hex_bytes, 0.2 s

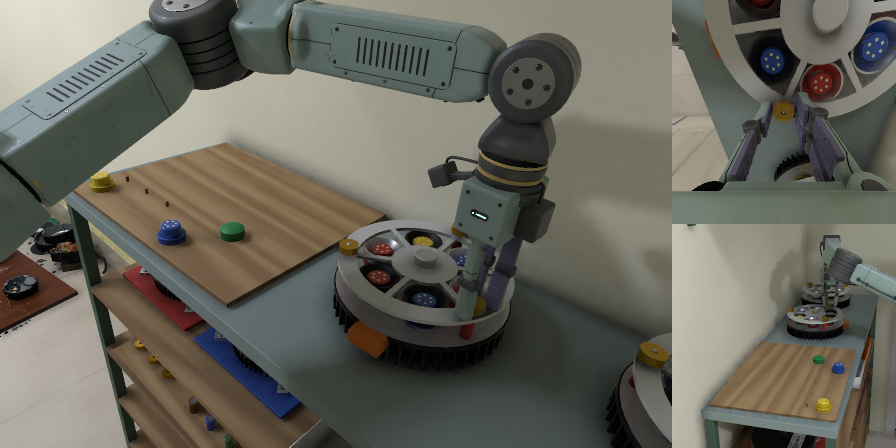R 181 331 423, 0 100 0, 72 0 70, 31. Base. Camera 433, 3 50 86, 100 -7 0

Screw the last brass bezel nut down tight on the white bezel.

800800800801800941BE9800800800
